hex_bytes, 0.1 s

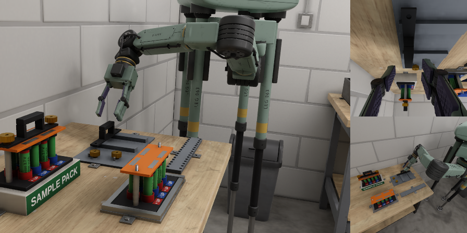R -173 272 1064, -17 74 -65, 97 0 -26, 48. Base. Camera 1165, 1 25 97, 100 -6 0

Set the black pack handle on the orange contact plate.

820800857800800800BB7800800800
